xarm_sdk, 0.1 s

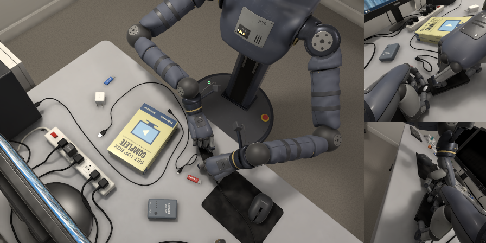R 490 78 7, 9 16 -98, 48 85 19, 33, tips 18 14 109, 15 80 111, 7 43 74, -10 40 66, -22 39 59. L 537 137 -1, -23 -26 -94, -85 53 6, 4, tips 12 -34 106, 18 -61 109, 6 -45 62, -10 -43 56, -22 -42 51. Base. Camera 955 233 1028, -42 -23 -88, -59 80 7
right.set_servo_cartesian([489.8, 77.9, 7.1, 169.1, 0.0, 150.5])
right.set_gripper_position(288)
right.move_thumb(18.0, 14.3, 109.5)
right.move_index(15.1, 80.3, 110.8)
right.move_middle(6.5, 43.4, 74.2)
right.move_ring(-9.7, 39.8, 66.2)
right.move_little(-21.6, 39.2, 59.5)
left.set_servo_cartesian([536.9, 137.0, -0.8, 176.4, -20.0, -120.9])
left.set_gripper_position(40)
left.move_thumb(11.8, -33.7, 106.1)
left.move_index(17.7, -61.3, 109.1)
left.move_middle(6.3, -45.1, 62.3)
left.move_ring(-9.8, -43.1, 55.9)
left.move_little(-22.0, -42.2, 50.9)
base.move(0.0, 0.0, 0.0)

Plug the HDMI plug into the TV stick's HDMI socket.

right.set_servo_cartesian([488.8, 76.1, 9.9, 170.2, 0.0, 150.8])
right.set_gripper_position(167)
right.move_thumb(12.6, 25.4, 102.1)
right.move_index(15.3, 74.8, 112.8)
right.move_middle(6.5, 43.4, 74.3)
right.move_ring(-9.7, 40.0, 66.1)
right.move_little(-21.1, 39.3, 60.0)
left.set_servo_cartesian([537.3, 136.6, -1.9, 176.4, -20.2, -121.7])
left.set_gripper_position(0)
left.move_thumb(18.8, -48.5, 96.9)
left.move_index(21.8, -42.8, 97.6)
left.move_middle(6.3, -45.1, 62.2)
left.move_ring(-9.9, -43.3, 55.8)
left.move_little(-21.7, -42.3, 50.9)
